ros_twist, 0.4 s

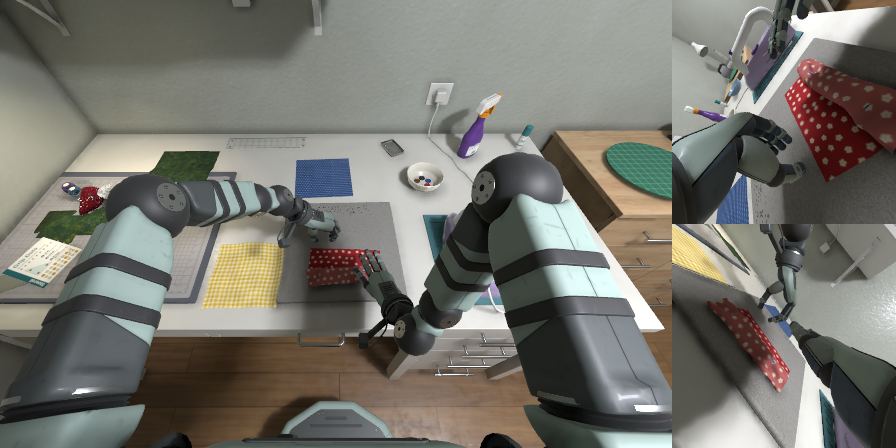R 425 -87 178, 34 10 -93, 91 22 35, 25, tips 47 87 63, 23 120 81, 4 129 86, -15 122 82. L 579 33 172, 9 0 -100, -14 99 -1, 30, tips 13 -18 104, 18 -60 105, 3 -61 105, -11 -62 102. Base. Head 0 52. Camera 131 -2 817, 61 0 -79, 0 -100 0

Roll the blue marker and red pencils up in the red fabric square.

right_twist: {linear: {x: -0.012, y: 0.057, z: -0.008}, angular: {x: 0.39, y: -0.06, z: -0.10}}
right_gripper: {position: 0.025}
right_thumb: {thumb_x: 0.000, thumb_y: 0.000, thumb_z: 0.000}
right_index: {index_x: 0.000, index_y: 0.000, index_z: 0.000}
right_middle: {middle_x: 0.000, middle_y: 0.000, middle_z: 0.000}
right_ring: {ring_x: 0.000, ring_y: 0.000, ring_z: 0.000}
left_twist: {linear: {x: 0.058, y: 0.109, z: 0.026}, angular: {x: 0.04, y: -0.10, z: 0.03}}
left_gripper: {position: 0.030}
left_thumb: {thumb_x: 0.000, thumb_y: 0.000, thumb_z: 0.000}
left_index: {index_x: 0.000, index_y: 0.000, index_z: 0.000}
left_middle: {middle_x: 0.000, middle_y: 0.000, middle_z: 0.000}
left_ring: {ring_x: 0.000, ring_y: 0.000, ring_z: 0.000}
cmd_vel: {linear: {x: 0.000, y: 0.000}, angular: {z: 0.000}}
head: {pan: 0.00, tilt: 0.00}
